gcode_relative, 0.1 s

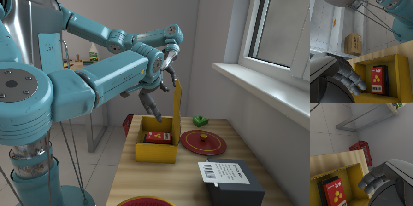R 474 -148 880, 40 1 -92, -19 98 -7, 67, tips 15 6 125, 21 88 126, 4 88 125. L 565 22 928, 34 -21 -92, 78 60 15, 44, tips 15 -17 124, 21 -76 125, 4 -77 125. Base. Camera 377 -707 1134, 16 92 -35, 99 -15 4

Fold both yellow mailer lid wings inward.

T1 G91 G1 X4.1 Y-12.5 Z10.3 A-0.8 B-0.1 C3.7 S67.3
